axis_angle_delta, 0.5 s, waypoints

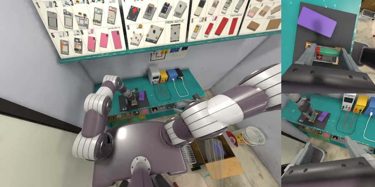R 239 -321 326, 58 36 -73, 55 -84 3, 94. L 474 -12 55, 2 -40 -92, -100 -8 1, 69. Base. Camera 10 -11 932, 51 -7 -85, -13 -99 0

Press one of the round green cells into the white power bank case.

right position: 0.0 0.0 0.0
left position: 0.0 0.1 -1.6; rotation: -0.03 -0.97 0.22 0.1; gripper: 5.9
base: 0.0 0.0 0.0
